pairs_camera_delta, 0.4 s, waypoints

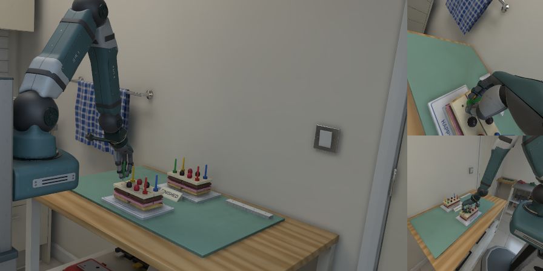R -290 138 1519, -4 98 17, 32 -15 94, 12, tips 15 34 125, 24 61 125, 6 61 125. Base. Camera 572, 10 -98 -19

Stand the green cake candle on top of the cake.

position x=-3 y=+8 z=+2 rotation rx=+0.3 ry=-0.1 rz=+0.1 grip=-12 thumb thumb_x=+0 thumb_y=+3 thumb_z=-1 index index_x=-1 index_y=-2 index_z=+0 middle middle_x=+0 middle_y=-1 middle_z=-1 | base forward=+0 left=+0 turn_left=+0.0
